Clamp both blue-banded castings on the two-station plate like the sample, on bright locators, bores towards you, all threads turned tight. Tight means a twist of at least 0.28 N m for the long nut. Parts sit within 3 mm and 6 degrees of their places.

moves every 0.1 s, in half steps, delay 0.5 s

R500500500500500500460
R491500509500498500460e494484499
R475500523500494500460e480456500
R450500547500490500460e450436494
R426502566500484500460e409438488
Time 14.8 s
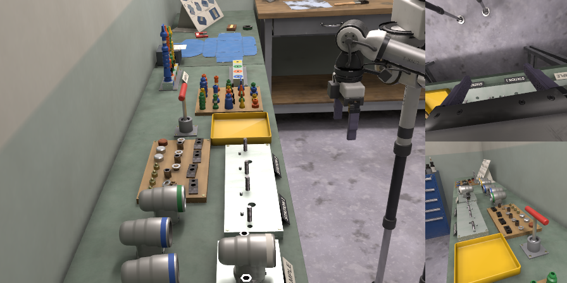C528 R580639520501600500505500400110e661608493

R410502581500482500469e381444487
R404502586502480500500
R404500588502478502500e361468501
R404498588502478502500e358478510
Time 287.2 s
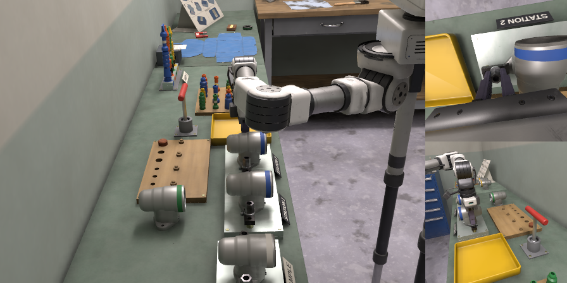C528 R520674575500600499489499401018e528608486

R496498502502528500500
hold
hold
R500500500500500500500
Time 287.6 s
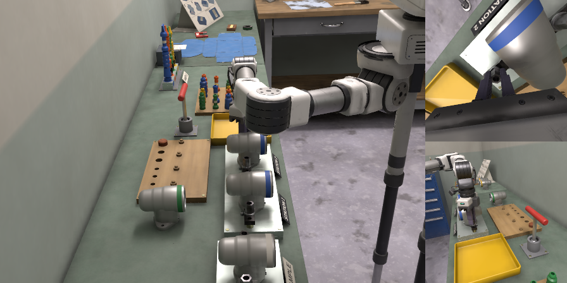C528 R520674575500600499442499419018e528609486

hold
hold
hold
hold
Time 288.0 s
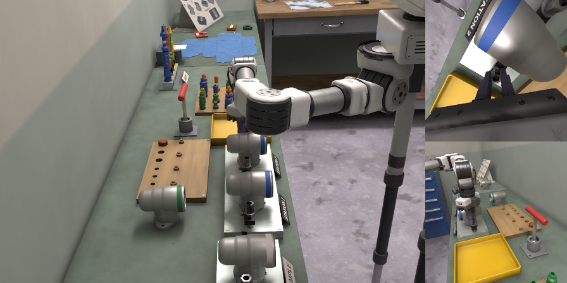C528 R520674575500600499433500426018e528609486

hold
hold
hold
R500500500500500500510
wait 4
R500488500
R498470502502502500520
R498442502
R498416504
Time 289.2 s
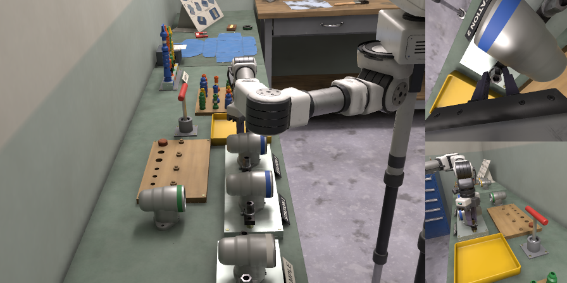C528 R520674575500600499433500426028e528609486

R501400512
R501394524
R504398541
R504410557
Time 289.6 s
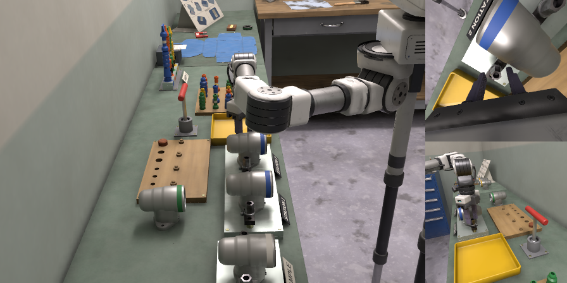C528 R520668575500600500432500426048e529606485

R503434559
R501458548
R501478530
hold
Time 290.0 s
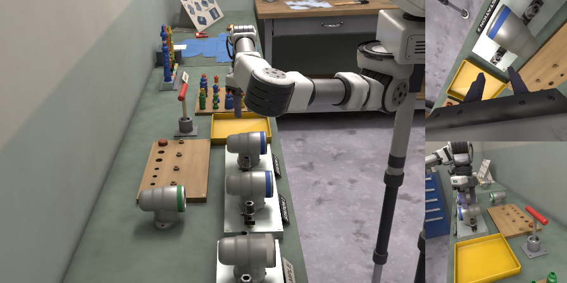C528 R520647580500600500433500426048e528595490

hold
hold
hold
hold
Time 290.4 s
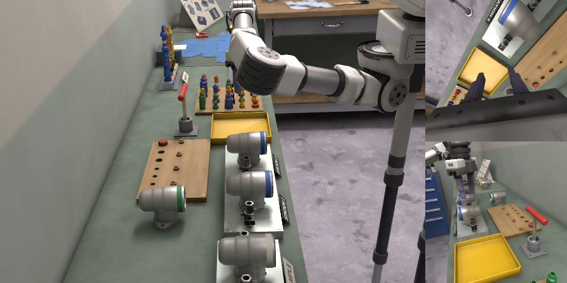C528 R520637590500600500433500426048e525589500

R500500500
hold
hold
hold
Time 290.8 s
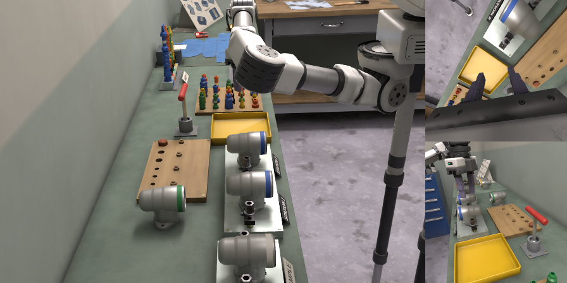C528 R520637590500600500433500426048e525589501

hold
hold
hold
hold
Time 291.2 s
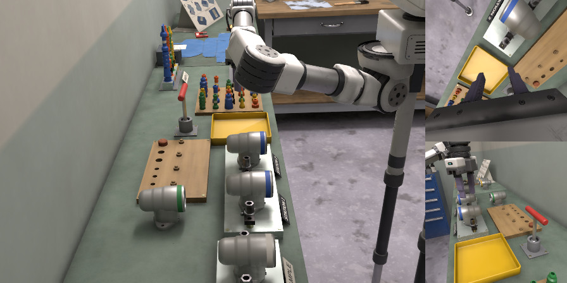C528 R520637590500600500433500426048e525589501

done
